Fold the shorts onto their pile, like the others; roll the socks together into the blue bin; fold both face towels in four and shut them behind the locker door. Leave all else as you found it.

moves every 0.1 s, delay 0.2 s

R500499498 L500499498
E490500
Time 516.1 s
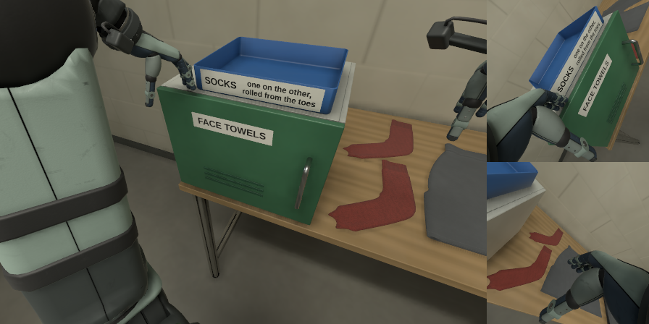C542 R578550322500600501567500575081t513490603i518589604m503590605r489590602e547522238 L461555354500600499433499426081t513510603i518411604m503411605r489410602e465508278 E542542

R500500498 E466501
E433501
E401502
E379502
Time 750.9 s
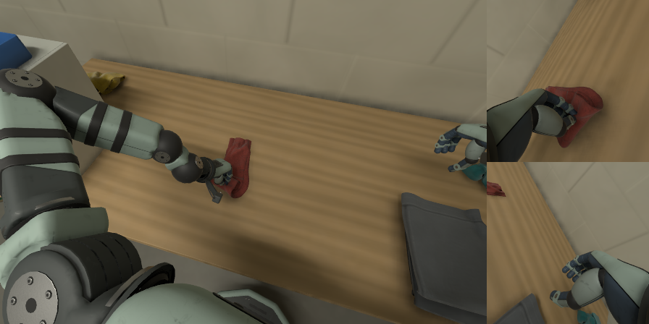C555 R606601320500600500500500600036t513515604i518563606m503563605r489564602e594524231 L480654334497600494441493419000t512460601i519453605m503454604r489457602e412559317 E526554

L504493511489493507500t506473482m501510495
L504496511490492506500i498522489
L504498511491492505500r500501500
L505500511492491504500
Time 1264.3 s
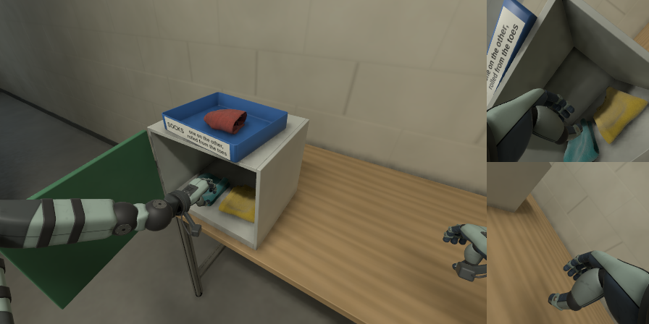C536 R609614319508597524529474592045t512510605i518568605m503568605r489569602e607540222 L471629375526583548460555427019t513474603i518443605m504442605r489442602e397567298 E517536

L513515521496501502500t501491497i500505499m500503499r500504500
L512514521497502502500t500501500i500499500m500501500r500501500e525509517
L512515520497502502500t500499501i500503501m500504500r500503500
L513514519497501502500i500502501m500504501
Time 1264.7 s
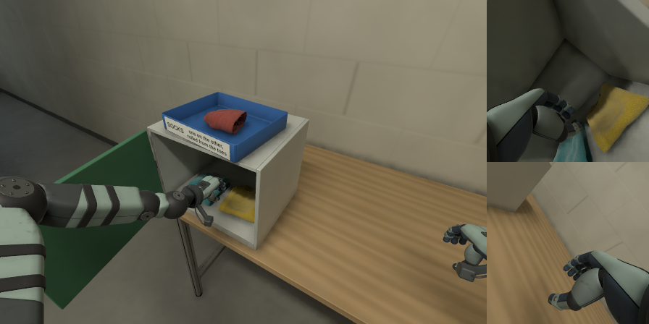C536 R608614318508597524529474592045t512510605i518568605m503568605r489569602e607540222 L477636385525587543456550425015t513472604i517446605m504445605r489447602e409567307 E517536

L513513520498501502500t500499501m500504500r500503500
L513514520498501502500t500495499i500504499
L513513519498501501500t501485495i500509497m500504498r500502500
L512512519498501501500t500499500i500501500m499500500
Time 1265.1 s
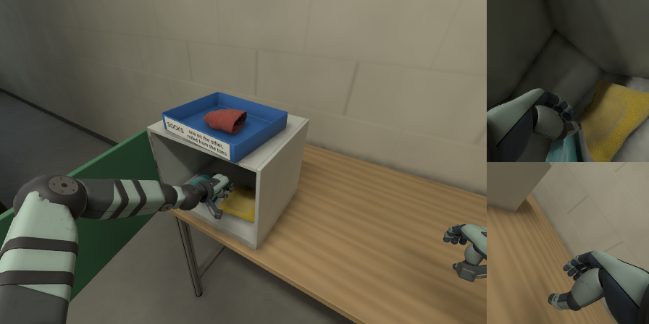C536 R608613318508597524529474592045t512510605i518568605m503568605r489569602e607540222 L483644395523590538453544424009t513471605i517449605m504449605r489450602e423573315 E517536

L510512516498500502500t501493498i500503499m500502499
L509512513498500502500t499506502i500497501m500499501r500501500
L507510510498501501500t500501500i500499500r500501500
L504509506498501501500t501494498i500504499m500502500
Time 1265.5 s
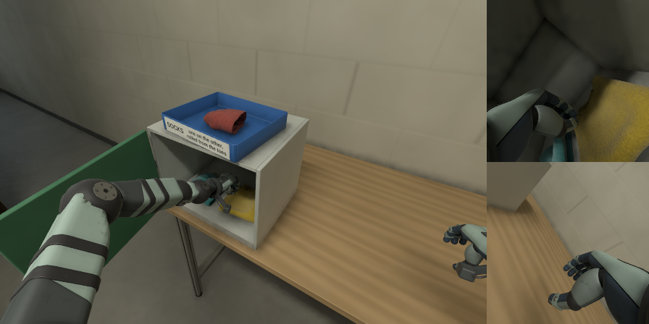C536 R608614318508597524529474592045t512510605i518568605m503568605r489569602e607540221 L488650402522591535451541423001t513465603i518453604m503451604r489451602e431578317 E517536

L502508503t500502501i500499501m500501500
L501508502t500501501i500499501
L500507501t501492497i500505498m500503499
L500507500t500503501i500501500m500500501
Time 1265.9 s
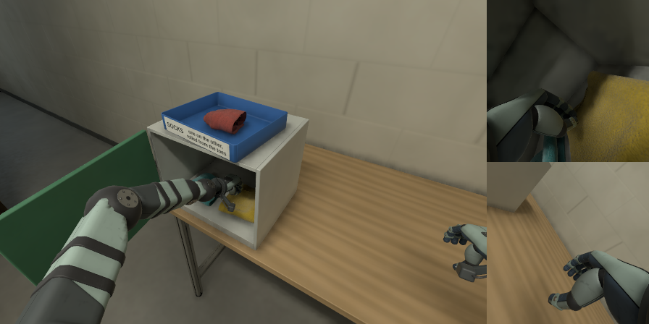C536 R608614318508597524529474592045t512510605i518568605m503568605r489569602e607540221 L491654405520593532450537422000t513463603i518453604m503452605r489452602e437583318 E517536

L500506500
L500505499m500499501
L499504499
L499502499t500503501
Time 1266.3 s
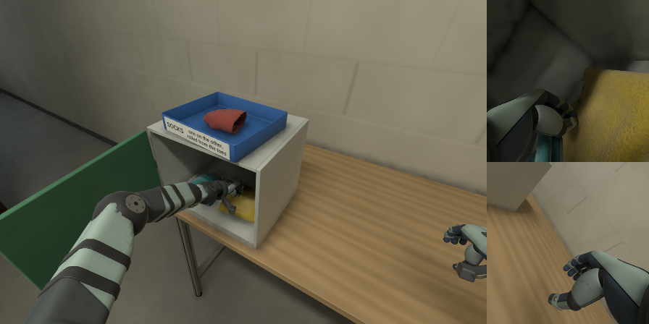C536 R608613318508597524529474592045t512510605i518568605m503568605r489569602e607540221 L491658406520593532450538422000t513465604i518453605m503453605r489452602e439586318 E517536

L499502499
Lt499504501
hold
Lt499505501
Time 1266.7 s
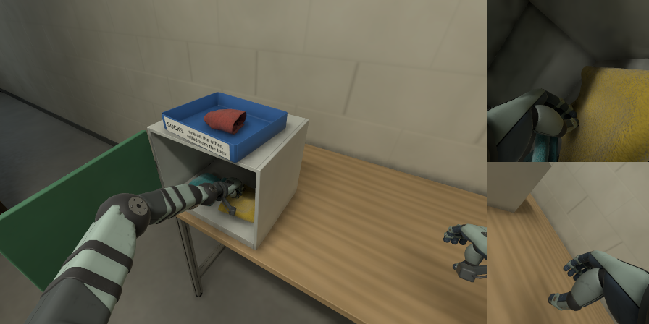C536 R608614318508597525529474592045t512510605i518568605m503568605r489569602e607540222 L491659407520593532450538422001t513466604i518453605m503453605r489452602e440587319 E517536

hold
Lt499505501
L500501499t499505501
L501501500t499506501
L501501501
L502501502
L502501503
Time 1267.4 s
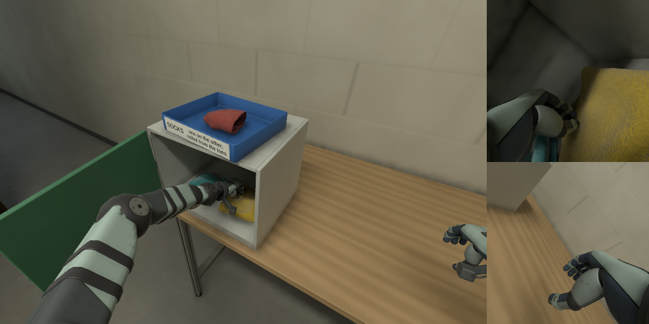C536 R608614318508597524529474592045t512510605i518568605m503568605r489569602e607540222 L491659407520593532450538422004t512469604i518453605m503453605r489452602e441588319 E517536

L502501503
L502501503t501502501
L502501502
L502502501t501501501
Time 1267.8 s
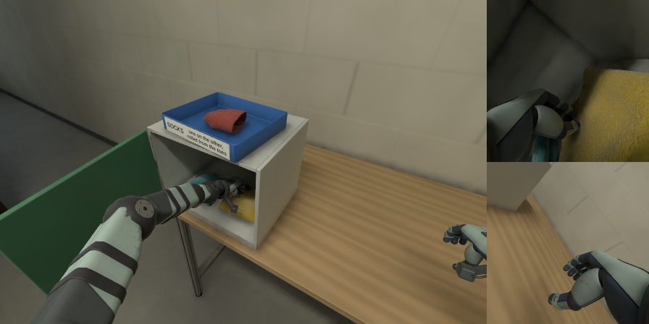C536 R608614319508597525529474592045t512510605i518568605m503568605r489569602e607540222 L492658409520593532450538422005t512470604i518453605m503453605r489452602e443589319 E517536

hold
Lt501501501
hold
Lt501501500
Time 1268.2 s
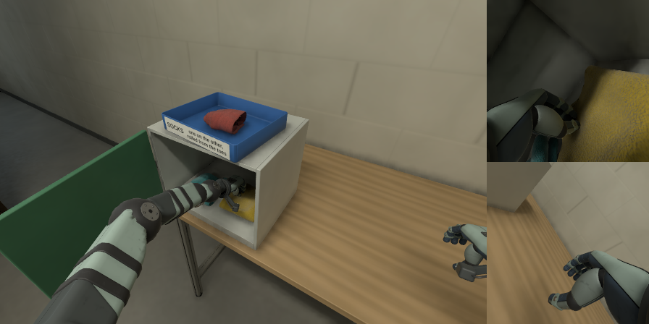C536 R608614319508597525529474592045t512510605i518568605m503568605r489569602e607540222 L493658410520593532450538422004t512469605i518453605m503453605r489452602e444591319 E517536

hold
L499499499t501502500i500499500
L499496498
L499491497501500499500t501504501i500498501m500498500r500498500
L498487495i500499501
L498483494502500499500t500505500i500497500m500497500r500497500
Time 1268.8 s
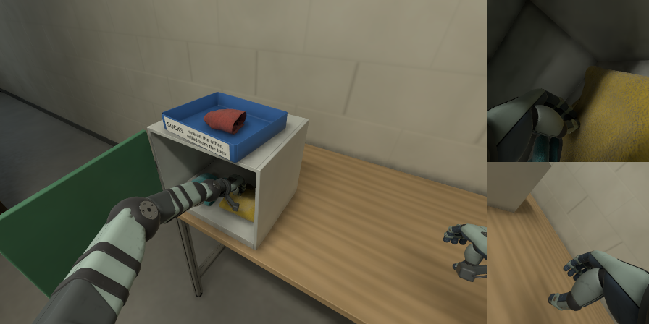C536 R608614318508597524529474592045t512510605i518568605m503568605r489569602e607540222 L493657409520593532450538422004t513469605i518452605m503453605r489452602e444590319 E517536

L498483493502500499500t499502500
L497487492502500498500
L497492491503500498500t500501500i500497500m500497500r500497500
L496495490503500498500
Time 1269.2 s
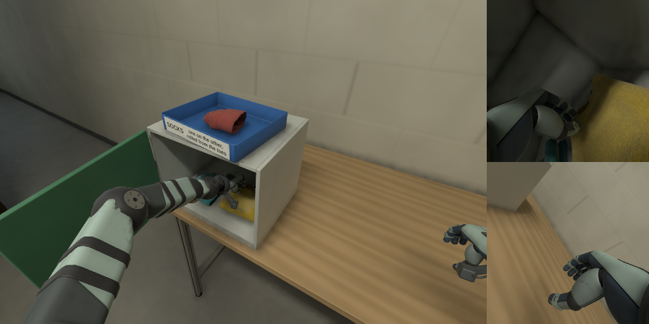C536 R608613318508597525529474592045t512510605i518568605m503568605r489569602e607540221 L493651407522591535451541423011t513473605i518449605m503450605r489449602e438582319 E517536

L495498486503500498500t500504499i500496500m500495500r500495500e483499497
L494499483504500497500t500501500i500499500m500499500r500498500e481499496
L493500481504500497500t500504500i500496500m500496500r500496500e483498496
L493499480504500497500t500502500i500498500m500499500r500499500e482498495
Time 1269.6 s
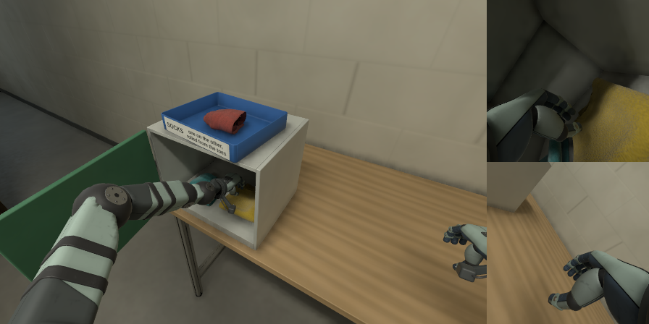C536 R608614318508597524529474592045t512510605i518568605m503568605r489569602e607540221 L491650403525589539452546425016t513475605i518446605m503446605r489446602e433580318 E517536

L492500479504500498500t500505500i500495500m500495500r500496500e482501495
L492500480504500498500t500501500i500499500m500499500r500499500e484500495
L493500482504501497500t500504500i500496500m500496500r500496500e488500496
L495500486504501497500t500502500i500498500m500499500r500498500e491504497
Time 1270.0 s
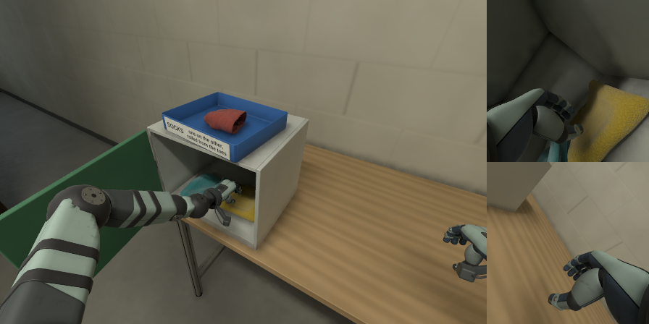C536 R608614318508597524529474592045t512510605i518568605m503568605r489569602e607540222 L488649395528585544454552428023t513479605i518443605m503443605r489442602e424579316 E517536

L497500490504500497500t500505500i500495500m500495500r500495500e494507498
L498503493503500498500t500507500i500493500m500493500r500493500e499506500
L499507497t500507500m500493500e503507502
L500510499r500496500
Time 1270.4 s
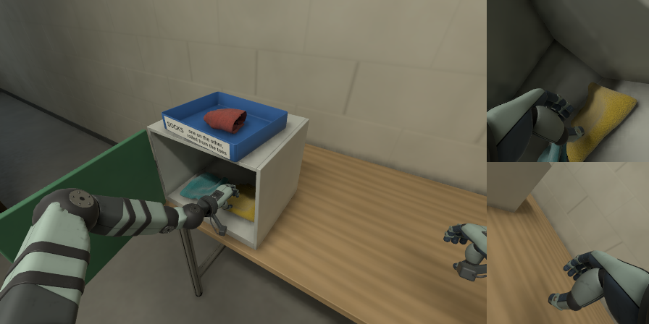C536 R608613318508597524529474592045t512510605i518568605m503568605r489569602e607540221 L487649390532581549456558432030t512482605i518439605m503439605r489439602e420580314 E517536

L500513499i500498500
L500513499
L500510499
L500506499
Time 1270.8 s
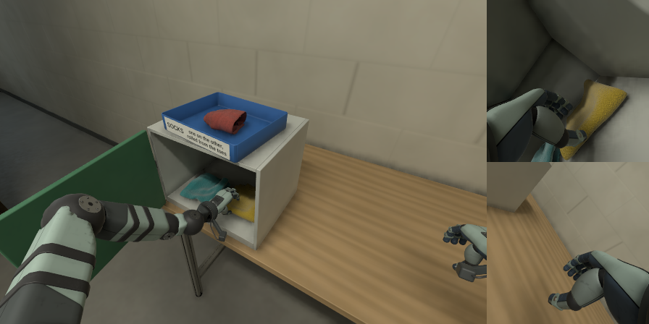C536 R608614318508597524529474592045t512510605i518568605m503568605r489569602e607540222 L487655389532581549456559432041t512488605i518434605m503434606r489434602e421584315 E517536

L500505500
L500503500
L500502500
hold
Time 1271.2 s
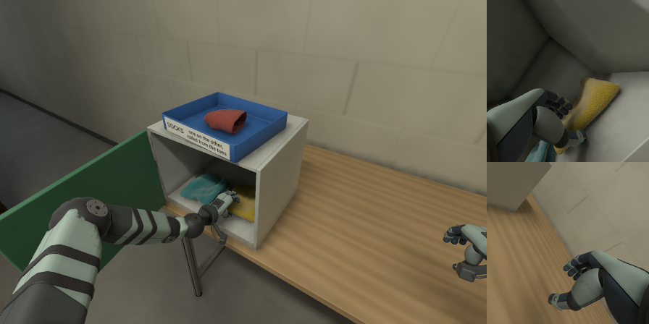C536 R608614318508597524529474592045t512510605i518568605m503568605r489569602e607540222 L487658390532581549456559432042t512488605i518433605m503433606r489433602e423586315 E517536

hold
L500500500t500499500i500502500m500502500r500501500
L501499501t500498500r500502500
L502500502t500496500r500503500
L501500502t501487498i500507499m500504499r500506500
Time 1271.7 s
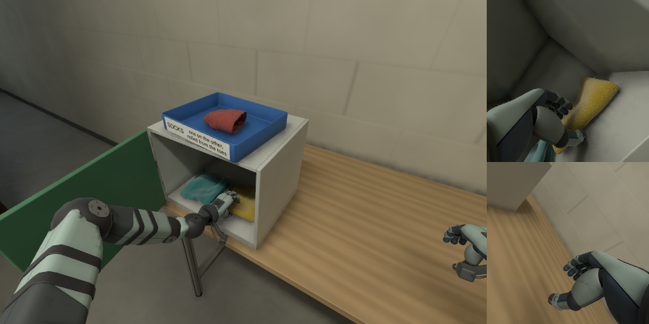C536 R608614319508597524529474592045t512510605i518568605m503568605r489569602e607540222 L487658390532581549456559432040t512487605i518434605m503434606r489434602e423587315 E517536

L501500501t502475493i499514497m500507498
Lt502473491i499516496m500509497r500505500
L501500501t502477491i500515496m500510498r500505500
Lt499514504i501495502m500499502r500502500
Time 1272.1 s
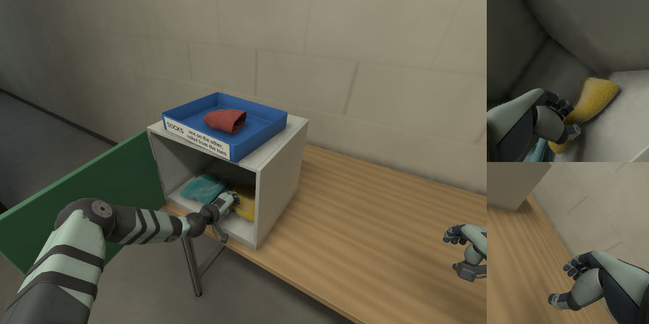C536 R608614318508597524529474592045t512510605i518568605m503568605r489569602e607540222 L488659391532581549456559432015t514470602i517444604m503440604r489439602e424587315 E517536

L501500501t499511504i500497502m500497502r500502500
L500501501t499503502i500502501m500499501r500504500
L500501501t501490497i500507498m500503499
L501500501t502483494i500510497m500506498r500504500
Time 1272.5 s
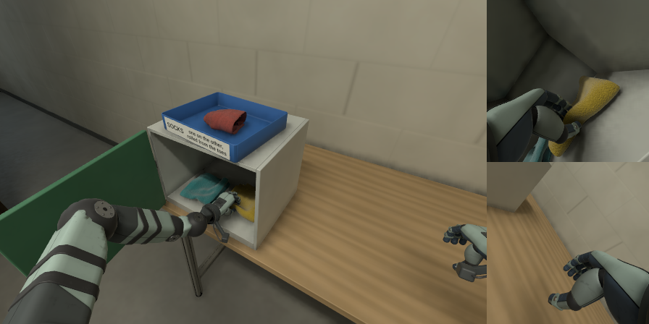C536 R608614318508597524529474592045t512510605i518568605m503568605r489569602e607540222 L488659392532581549456559432020t513474603i518443605m503441605r489443602e425588316 E517536

L501500501t503477490i499514495m500508497r500503500
L500501501t503478489i499515495m500508498
L501501500t504475486i499518493m501508497
L501500500t504475485m501508497r500502500
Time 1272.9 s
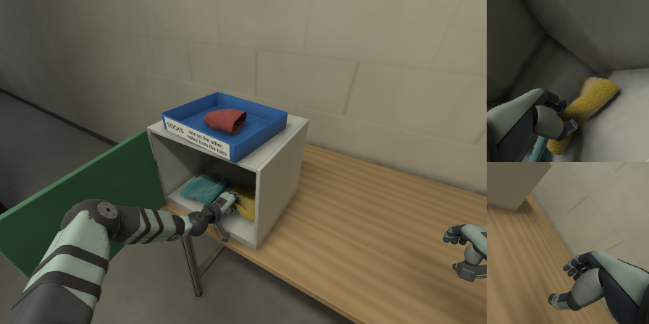C536 R608614318508597524529474592045t512510605i518568605m503568605r489569602e607540222 L489659393532581549456559432007t513465601i517447604m503446604r489447603e426588316 E517536

L500500500t503477488r500503500
Lt502481491i500515495m500506498
Lt502485493i500513496m500505499
Lt503476486i499519492m500509497r500503499
Lt504473484i499521491m500510496
Lm500510496
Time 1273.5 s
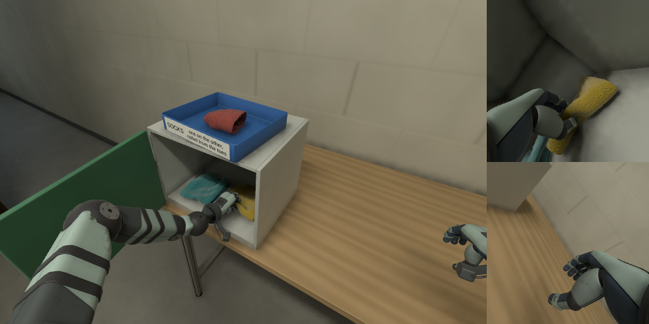C536 R608614318508597524529474592045t512510605i518568605m503568605r489569602e607540222 L489660393532581549456559432006t514465602i518447605m504446604r489448603e426589316 E517536

Lt505472483i500521491
Lr501503499
L500500499
Li493519492m501510496
